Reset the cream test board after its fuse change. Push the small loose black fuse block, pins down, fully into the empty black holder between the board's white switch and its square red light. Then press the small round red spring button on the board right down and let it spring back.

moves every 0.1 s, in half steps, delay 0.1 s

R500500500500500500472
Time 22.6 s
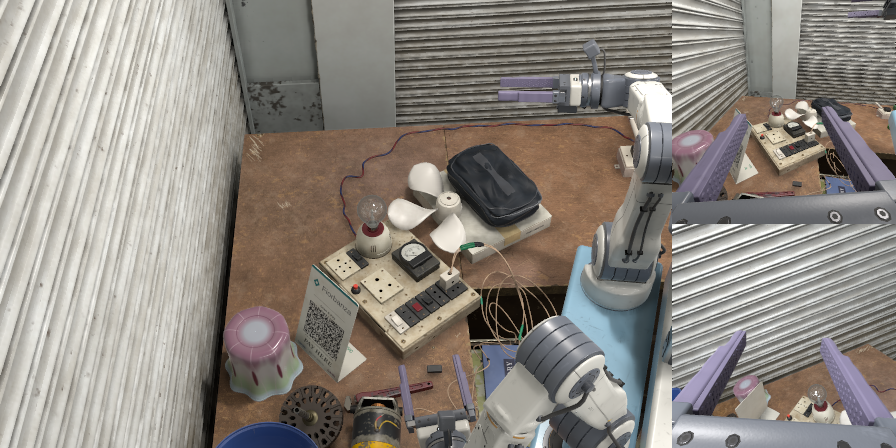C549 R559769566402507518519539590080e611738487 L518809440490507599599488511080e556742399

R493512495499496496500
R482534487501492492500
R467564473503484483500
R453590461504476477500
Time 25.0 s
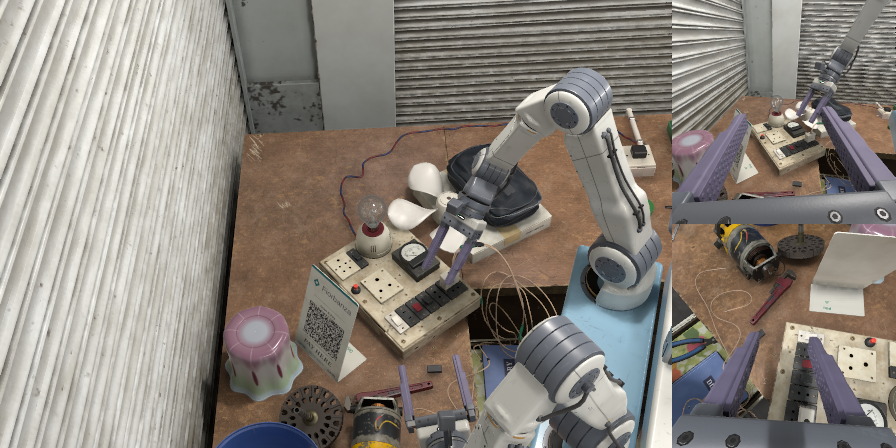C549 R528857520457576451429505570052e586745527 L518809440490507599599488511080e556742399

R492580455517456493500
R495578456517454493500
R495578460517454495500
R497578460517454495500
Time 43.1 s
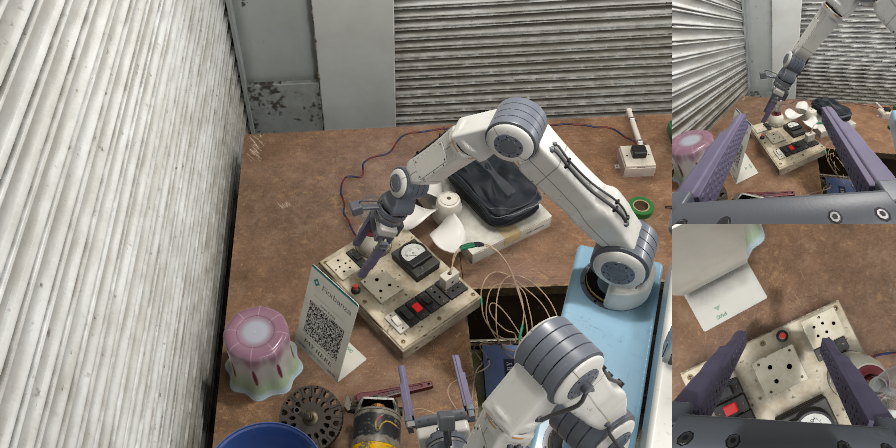C549 R487869546455589495489500599080e562760527 L518809441490507599599488511080e556742399

hold
hold
hold
hold
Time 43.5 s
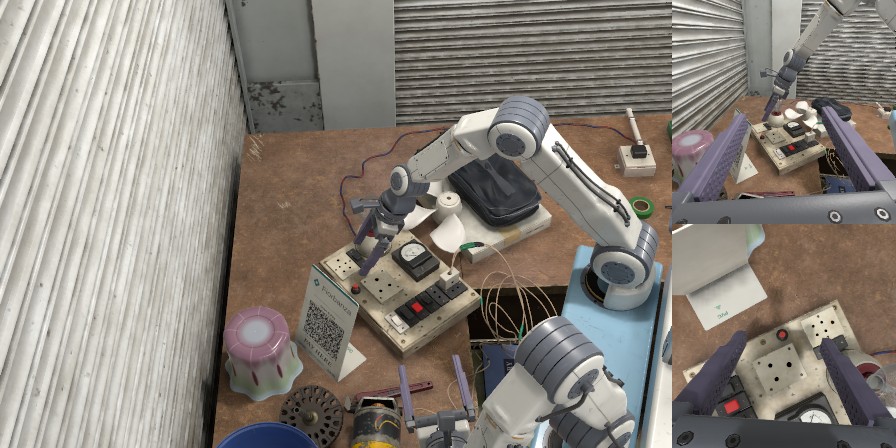C549 R487869546456589495489500599080e562759527 L518809441490507599599488511080e556742399

hold
hold
hold
hold
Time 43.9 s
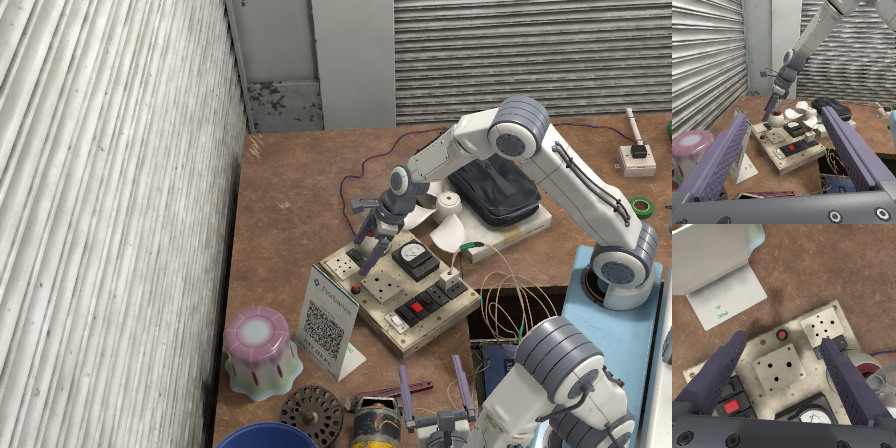C549 R487869546456589495489500599080e562759527 L518809441490507599599488511080e556742399

done
